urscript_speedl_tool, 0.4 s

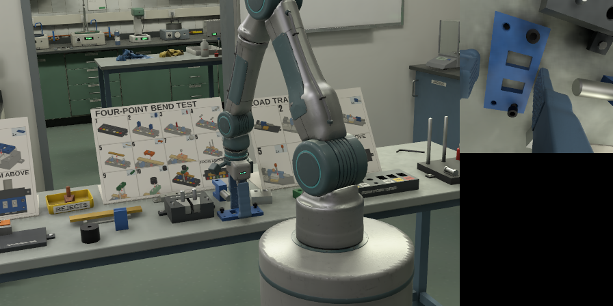R -6 619 1619, -2 100 10, -28 -10 95, 66. Base. Camera 637, -1 28 96, 100 4 0

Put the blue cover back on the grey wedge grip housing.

speedl(in_tool([0.000, -0.002, 0.010, 0.00, 0.00, 0.00]), a=5)
rq_move(69)
set_base([0.000, 0.000, 0.000])
